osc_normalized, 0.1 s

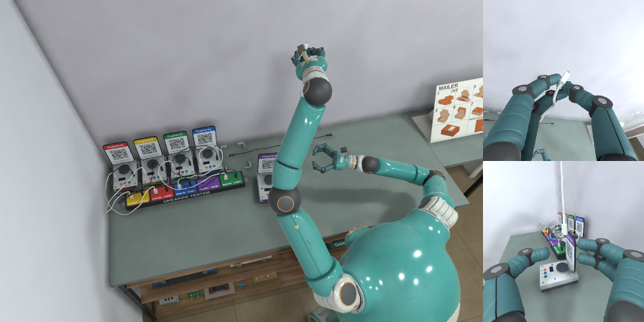R 525 -113 244, 71 71 -1, 71 -71 1, 38, tips 0 -28 130, 12 27 131, -12 27 130. L 593 -48 751, 79 -58 -20, -45 -77 45, 0, tips 0 6 145, 12 -11 148, -12 1 144. Base. Camera -23 612 1388, 49 -33 -80, -57 -82 -1

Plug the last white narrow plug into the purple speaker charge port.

[0.038, 0.031, 0.000, -0.002, -0.007, 0.021, 0.40, 0.000, 0.000, 0.000, 0.000, 0.000, 0.000, 0.000, 0.000, 0.000, 0.000, 0.000, 0.000, 0.000, 0.000, 0.000, 1.00, 0.000, 0.000, 0.000, 0.000, 0.000, 0.000, 0.000, 0.000, 0.000, 0.000, 0.000, 0.000]
